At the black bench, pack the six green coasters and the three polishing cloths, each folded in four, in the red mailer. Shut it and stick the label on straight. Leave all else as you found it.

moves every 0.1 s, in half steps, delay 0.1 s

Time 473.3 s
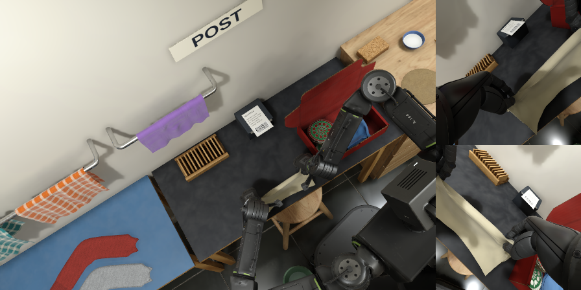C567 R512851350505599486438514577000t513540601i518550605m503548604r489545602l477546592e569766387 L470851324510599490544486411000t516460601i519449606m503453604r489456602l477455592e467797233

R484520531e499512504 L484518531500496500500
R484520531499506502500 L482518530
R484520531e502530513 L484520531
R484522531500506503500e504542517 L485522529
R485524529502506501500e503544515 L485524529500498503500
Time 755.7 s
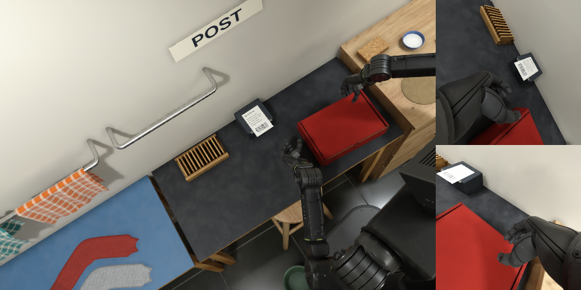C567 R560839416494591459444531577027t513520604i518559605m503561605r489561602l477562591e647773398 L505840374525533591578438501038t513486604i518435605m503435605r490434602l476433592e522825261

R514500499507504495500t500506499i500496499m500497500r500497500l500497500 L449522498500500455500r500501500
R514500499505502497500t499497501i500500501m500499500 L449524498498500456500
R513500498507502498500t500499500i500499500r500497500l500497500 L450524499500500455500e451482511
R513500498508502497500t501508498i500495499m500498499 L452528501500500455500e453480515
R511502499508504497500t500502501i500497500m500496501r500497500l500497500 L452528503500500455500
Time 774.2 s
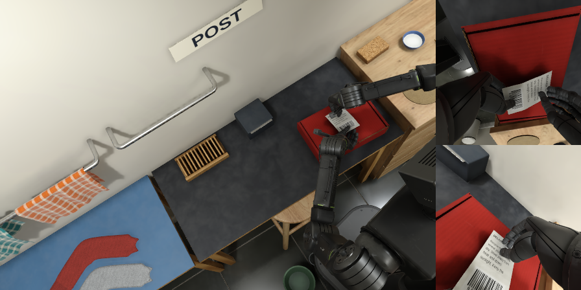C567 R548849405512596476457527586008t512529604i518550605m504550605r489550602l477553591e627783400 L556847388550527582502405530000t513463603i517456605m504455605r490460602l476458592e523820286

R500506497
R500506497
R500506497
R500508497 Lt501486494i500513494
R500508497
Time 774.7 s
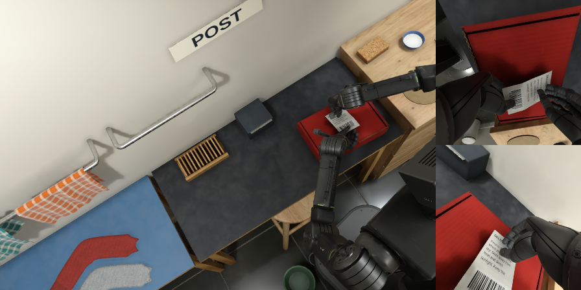C567 R548850405512596476456527586008t512529604i518550605m504550605r489550602l477553591e627784400 L556847388550527582502405530000t513463603i517456605m504455605r490460602l476458592e523820286

R500508497
R500506497
R500506497
R500506497
R500506497
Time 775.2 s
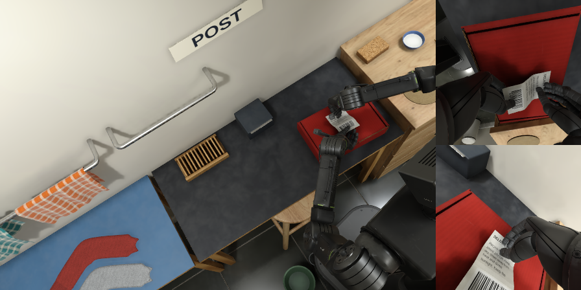C567 R548852405512596476457527586008t512529604i517549605m504550605r489550602l477553591e627785399 L556847388550527582502405530000t513464603i517456605m504455605r490460602l476458592e523820286

R500508497
R501508496i500503501
R501510496m500502500
R500498497i501505502
Ri501506502m499503501 L500498497
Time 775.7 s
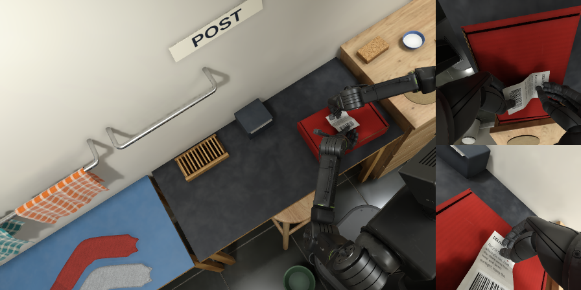C567 R548853406512596476456527586006t512529604i517546604m504548604r489550602l477553591e627785399 L556847388550527582502405530000t513464603i517455605m504456605r490460602l476458592e523820286

Ri501507502
Rm500501501
Ri500507502
Lm500503498
R500500497 Lt500490496i500509496m500502499
Ri500507501 L500496497t500497499i500503499m500501500
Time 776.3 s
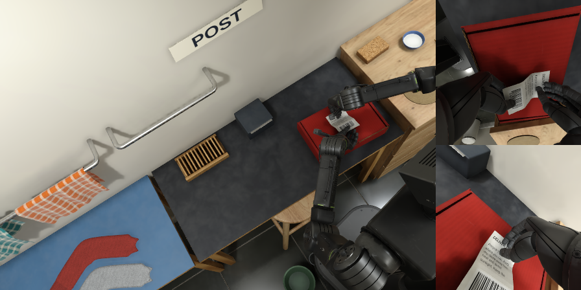C567 R548852405512596476456527586008t512529604i518549605m503550605r489550602l477553591e627785399 L556847388550527582502405530000t513464603i517456605m504456604r490460602l476458592e523820286

R501502496 L500494497t500501500i500499500m500499500r500499500l500499500
L500494497t500501500i499499500m500499500r500498500l500498500
R501504498i501506502 L500494497t500502500i500498500m500498500r500497500l500497500
R501504498 Lt500503500i500498500m500497500r500497500l500497500
Lt499506500i500495500m500494500r500493500l500494500
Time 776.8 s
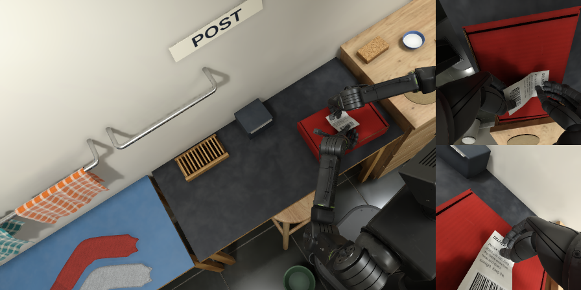C567 R548852405512596476456527586009t512529604i518550605m503550605r489550602l477553591e627785399 L556846388550527582502405530000t514466604i517452605m504454605r490457602l476456592e523820286

Ri500507502 Lt499506500i500495499l500492500
Lt499505501i500495500r500493500
Li500496500r500495500l500494500
Lm500499500r500496500
L498498499t500501500
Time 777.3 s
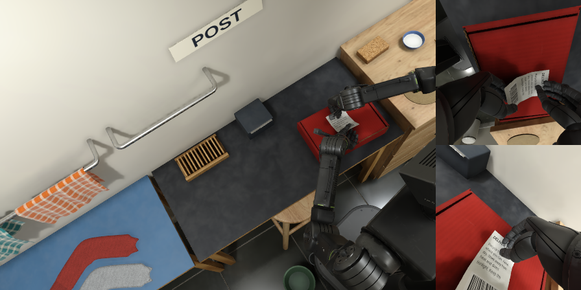C567 R548852405512596476456527586008t512529604i518549605m503550605r489550602l477553591e627785399 L556846388550527582502405530014t513473604i517446605m504448605r490448602l476446592e523820286

Rm500499500
Li501501500
hold
Ri500508502 Li500502500
Rm500501500 L501500493
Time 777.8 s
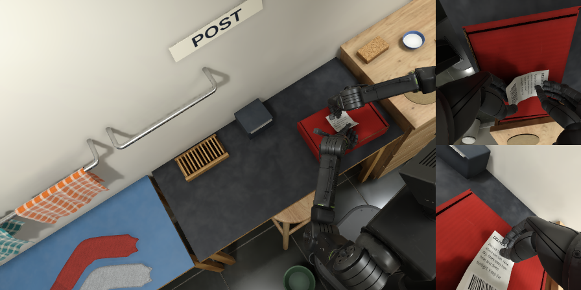C567 R548852405512596476456527586008t512529604i518549605m503549605r489550602l477553591e627785399 L556846388550527582502405530014t513474604i518446605m504448605r490447602l476445592e523820286

L502500489
Ri501508502 L504500483i500501500
L506498481
L507498480
L508496478t500501500m500499500
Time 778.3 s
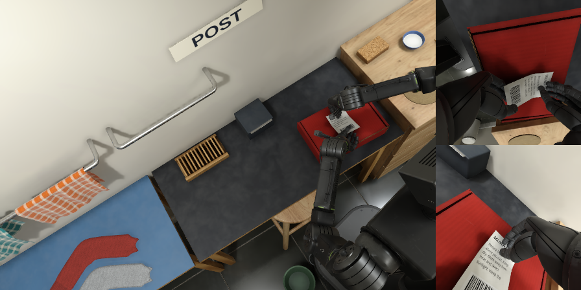C567 R548852406512596476456527586008t512529604i518548605m503550605r489550602l477553591e627785399 L557846386550527582502405530015t513474604i518445606m504448605r490447602l476445592e523821285

Ri500510502 L507498477
Ri500510502 L504498477r500499500l501499500
R500504497 L501498480i500499500
L500496482t500501500m500499500l500499500
L500496482
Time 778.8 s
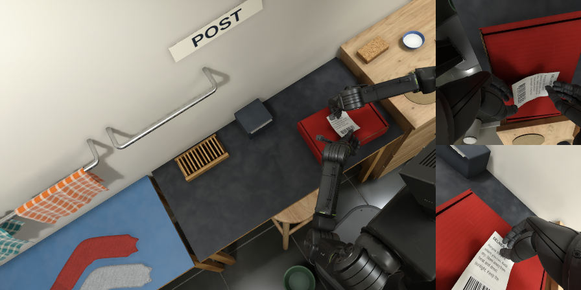C567 R548852405512596476456527586009t512529604i517550605m503550605r489550602l477553591e627785399 L558846382550527582502405530015t513475604i518447605m504447605r490446602l477444592e523822281

L500496482i500499500r500499500l500499500
Ri501509502 L499496480
L500496479
L500496484
L501498490
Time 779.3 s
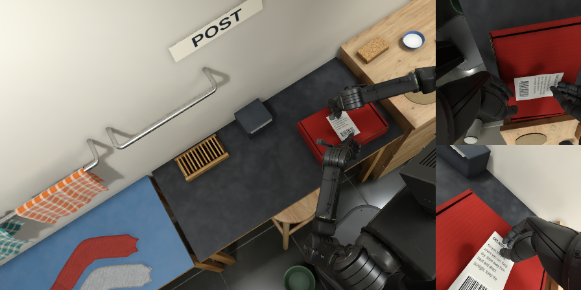C567 R548852405512596476456527586009t512529604i518550605m503550605r489550602l477553591e627785399 L558845378550527582502405530017t512475604i518446605m504446605r490445602l477444592e522823277

hold
hold
L497498497t500501500i500499500m500499500l500499500
R500500497 L491494492t500503500i500498500m500497500r500498500l500498500
R500498497t500499500i501510502r500501500 L483488486i500497500r500497500l500497500
R500494497 L475482481t500506500i500495500m500495500r500494500l500495500
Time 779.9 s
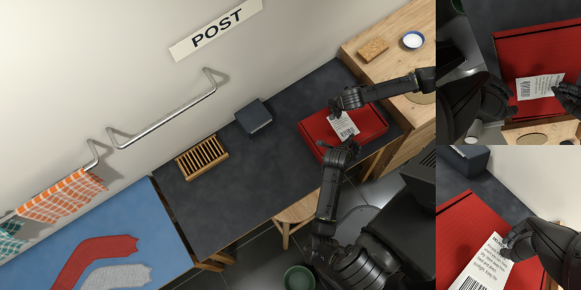C567 R548852405512596476456527586009t512529604i518550605m503550605r489550602l477553591e627785399 L558845377550527582502405530019t512477604i518445605m504445605r490444602l477443592e522823276

R500488497 L468476475t500503500i500497500m500498500r500497500l500497500e472496481
R500486497i500508501 L462474470t500507500i500493500m500493500r500494500l500493500e463494479
R501486496m500501500l500501500 L459474467t500502500i500498500m500498500r500498500l500498500e454490476
R502488494i499495499 L457476468500498500500t500507500i500494500m500493500r500494500l500494500e456488475
R502490494502500501500t500498500i499493499m500502500r500501500l500502500 L457478468500496500500t500502500i500498500m500498500r500498500l500498500
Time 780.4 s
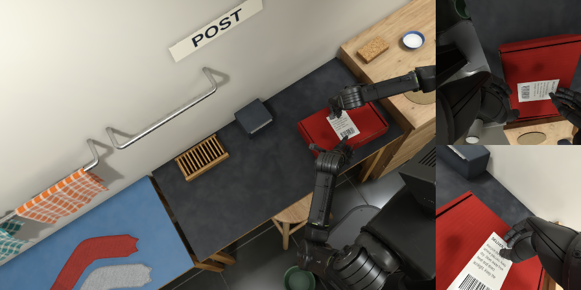C567 R548851405512596476456527586015t512528604i518560607m503551605r489551602l477553591e627785399 L551840372550527582502405530033t512484604i518438605m503438605r490437602l477435592e516822272

R505494491505500504500i500494499m500501500l500501500 L457482468500494500500t500507500i500493500m500493500r500493500l500495500
R505496488507500504500i500498499m500502500r500502500l500501500 L457484468500492500500t500502500i500498500m500498500r500498500l500498500
R509498484509500505500m500501500l500501500 L452486469500490500500t501507500i500494500m500494500r500494500l500493500
R509498481509500505500t500498500i500501500m500502500r500502500l500502500 L452486469500488500500t501502500i500498500m500498500r500498500l500497500
R511498478509500505500m500501500 L451488471500488500500t500507500i500493500m500493500r500493500l501497500
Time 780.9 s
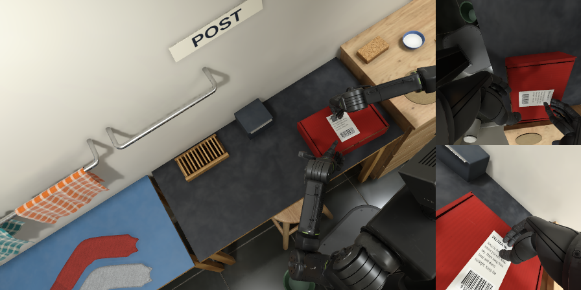C567 R549849404510597479456523587014t512526604i518553605m503553605r489553602l477555592e629784399 L541836366546527584500405531046t512490604i518432605m503431605r489431602l477429592e510821265

R511498475509500505500i500502500m500502500r500502500l500502500 L451490471501488498500t500502500i500498500m500498500r500498500l500499500
R512498474509500505500i500501500m500501500l500501500 L450490472502488501500t500507500i500494500m500494500r500494500l500495498
R514500475509500505500t501498500i500502500m500502500l500501500 L448488471502488501500t500503500i500498500m500498500r500498500l500497499
R514500475507500504500i500501500m500501500r500501500l500501500 L450488472500490500500t500507500i500493500m500493500r500493500l500493497
R511498475509500505500t500498500i500502500m500501500r500502500l500502500 L450490472500488500500t500503500i500497500m500497500r500497500l500496498
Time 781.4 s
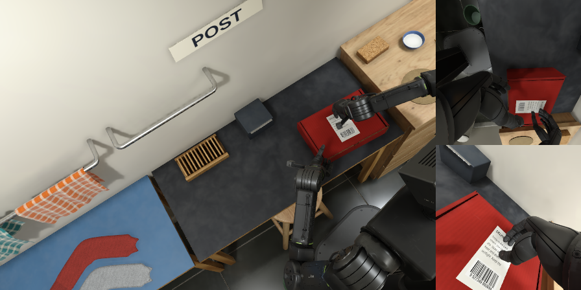C567 R551849399507599486455516588018t512524604i518555605m503555605r489555602l477557592e632785398 L529834360538527588498405530060t513497605i518424606m503424605r489424602l477424591e506819257

R510498477509500505500i500501500m500501500 L450490472500488500500t500507500i500493500m500493500r500493500l499494497e492494469
R510498479509500505500t500499500i500501500 L450488472500486500500t500503500i500497500m500497500r500497500l499496498e499498470
R510500482509500505500i500501500m500501500l500501500 L451488471500486500500t500505500i500495500m500494500r500495499l499493497e504500471
R510502482509500505500t500498500m500502500r500501500l500501500 L453488472500484500500r500496499e508500472
R509506481508500507500i500501500l500501500 L453488472500484500500t500504499i500496499m500496500r500495500l499494497e511502475
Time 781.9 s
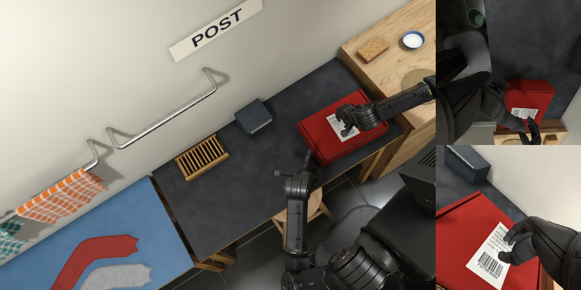C567 R553849395503600492455509589022t513522604i518557605m503557605r489557602l477559592e634786397 L519832355531527591495405530074t512504605i518417606m503418605r489417603l477420590e504818250

R507506482509500505500i500501500r500501500l500501500 L453486475502484501500m500497500e511502478
R507506485509500505500i500501500r500501500 L456488475500486500500t500503499i500498499m500497500r500498500l500497499e511502481
R506504487509500505500t500499500i500501500l500501500 L460490479500486500500t500501500e509502484
R506504490 L468492482500488500500t500502500i500498500m500498500r500498500e508500488
R505504491505500504500 L476492488e505502491
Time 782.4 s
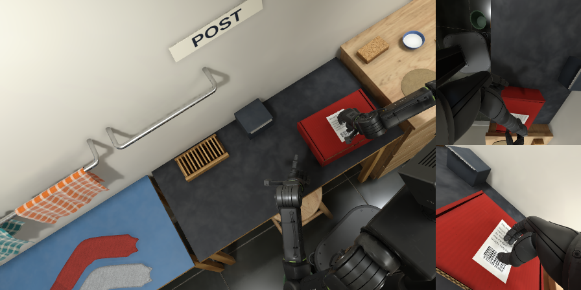C567 R554850392499600499454501589025t512520604i518558605m503558605r489559602l477560592e636788395 L508829349520527594491405529081t512509604i518412604m503411605r489411602l476413586e507818245

L487496491502494501500
hold
L500500497500498500500
R501498498 L501498498
hold
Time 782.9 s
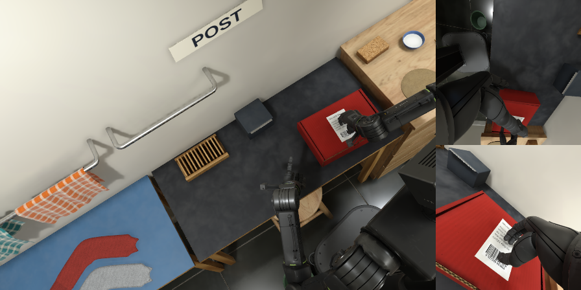C567 R555851391497600501454498589026t512520604i518559605m503558605r489559602l477561592e637789395 L504828348516527595490405528081t512510603i518413605m503410605r489410602l476413586e508819244

hold
hold
hold
R503500500 L503500500
hold
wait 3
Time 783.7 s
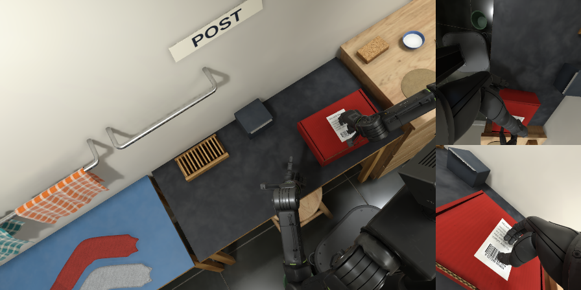C567 R555851391497600501455498589026t512520604i518559605m503558605r489559602l477561592e637789394 L504828348516527595490405529081t512510603i518412605m503410605r489410602l476413586e508819244

L500498497
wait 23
R500502497
R500504497
R501506498
R501508498
R501508498
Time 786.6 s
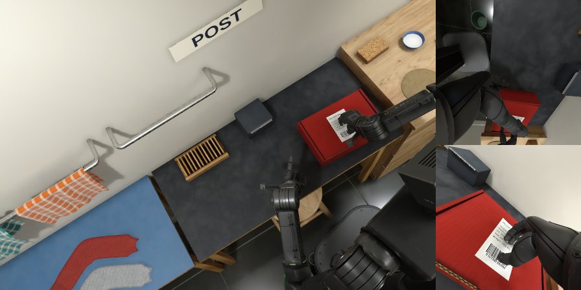C567 R555852391497600501454498589026t512520604i518559605m503558605r489559602l477561592e637789394 L504828348516527595490405529081t512510603i518412605m503410605r489410602l476413586e508819244

R500508497
R501506498
R501506498
R501508498m500501500
R501510498
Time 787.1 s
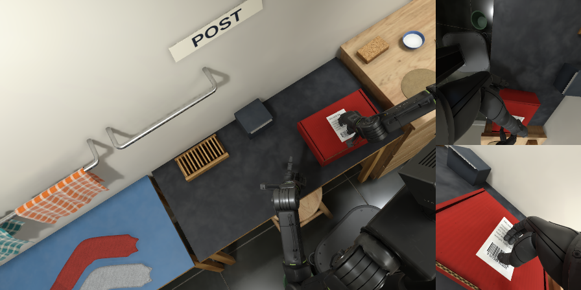C567 R555853391497600501455498589026t512520604i518558605m503558605r489559602l477561592e637790394 L504828348516527595490405529081t512510603i518412605m503410605r489410602l476413586e508819244

R501512498
R501516498
R501518498
R501500498i500501500m500502501
hold
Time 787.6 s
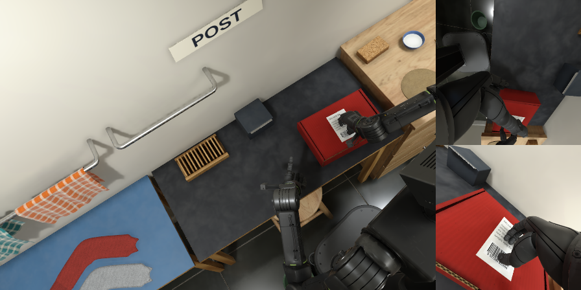C567 R555853391497600501455498589026t512520604i518558605m503558605r489559602l477561592e637790394 L504828348516527595490405528081t512510603i518412605m503410605r489410602l476413586e508818245

hold
hold
hold
Rt501501500
Rm500502501
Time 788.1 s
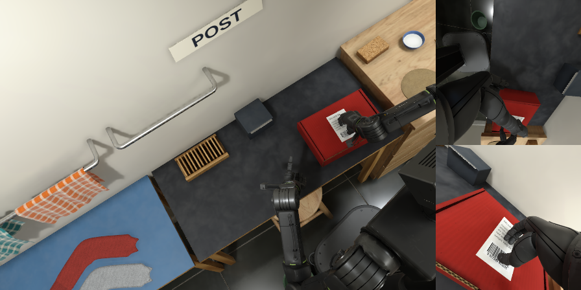C567 R555853391497600501455498589026t513520604i518559605m503559605r489559602l477561592e637790394 L504828348516527595490405529081t512510603i518412605m503410605r489410602l476413586e508819244

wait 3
R501504498m500502501
R501508498
R501510498
Rt499500500m500503501
hold
R501512498i500499500
hold
hold
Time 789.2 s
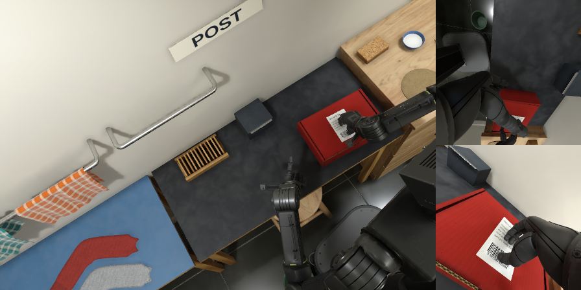C567 R555853391497600501455498589026t513520604i517559605m503558605r489559602l477561592e637790394 L504828348516527595490405528081t512510603i518412605m503410605r489410602l476413586e508819245

hold
Rm500503502
hold
hold
Ri500499501
hold
hold
Rt499500500
hold
Ri501500500
Rm501504502
hold
hold
Rm500505501
Ri500501499
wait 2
R501510498m500504502
Rt500502500m500501501
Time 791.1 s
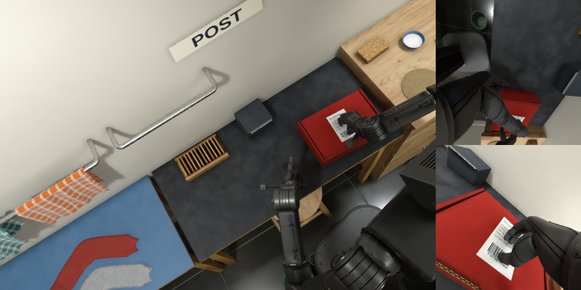C567 R555854391497600501455498589026t513520604i518559605m503559605r489559602l477561592e637790394 L504828348516527595490405528081t512510603i518412605m503410605r489410602l476413586e508819245

Rt500507499i500498500m500499500
Rt501512498i499495500m500498500
Rt501512497i499495499
Rt501510498m500497500
Rt499491502i500504501m500501501
hold
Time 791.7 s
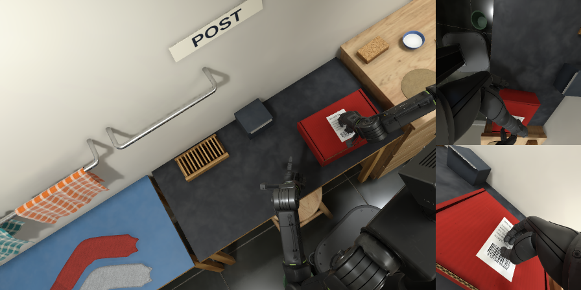C567 R555854392497600501454498589012t513531602i517554604m503557604r489559602l477561592e637790394 L504828348516527595490405529081t512510603i518412605m503410605r489410602l476413586e507819245

Rt499489502i501506502m500503502
Rt499490502i501506502
Rt499490502i501506502m500502502
Rt499491501i500506501
Rt500491501i500507501
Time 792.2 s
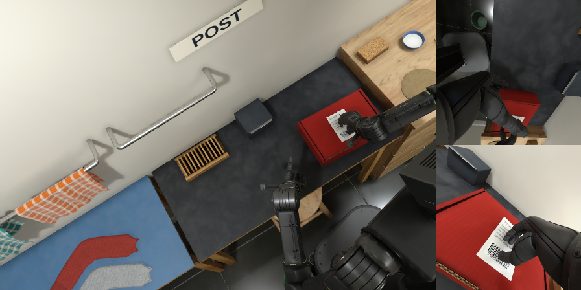C567 R555853391497600501455498589022t513522604i518557605m503558605r489559602l477561592e637790394 L504828348516527595490405529081t512510603i518412605m503410605r489410602l476413586e507819245

hold
Ri500506501
R500500500500500500500t500493500i500507500m500504501r500502500l500502500
R501498498t500492500i500508500m500505501
R501498498500500497500m500506501
R501492498498500496500t500498500i500503500m500509501r500504500l500504500
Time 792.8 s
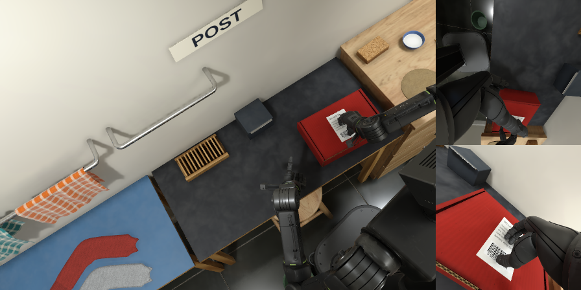C567 R555853391497600501455497589035t513514605i518564606m503559605r489560602l476562592e637790394 L504828348516527595490405529081t512510603i518412605m503410605r489410602l476413586e508819245

R501486498t500501500i500500499m500509501r500505500l500505500
R498484499t500497500i500504500m500510500r500509500l500509500
R496488499t500499500i500501500m500501499r500504500l500504500
R489494501t500494500i500505500m500503499r500507500l501506500
R483496501t500498500i500501500m500499499r500502500l501502500
